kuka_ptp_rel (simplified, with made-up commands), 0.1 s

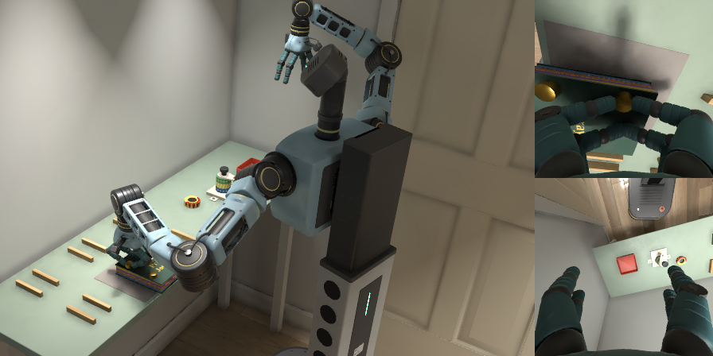R joints 149 49 -114 89 127 -114 -50, 406 -269 415, 0 0 -100, 0 100 0, 112, tips 19 -66 131, 19 66 131, -19 66 131, -19 -66 131. L joints -37 62 35 120 -108 94 37, 330 434 29, 4 -8 -100, 90 43 0, 14, tips 19 15 107, 19 -15 107, -19 -5 106, -19 4 107. Torso joints 644. Base. Camera -855 1266 1104, 58 -66 -48, -72 -69 8

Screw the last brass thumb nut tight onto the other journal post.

L: PTP_REL {A1 -0.29, A2 0.38, A3 -0.01, A4 -0.03, A5 0.37, A6 0.03, A7 -3.58}
L: GRIP(0.3)
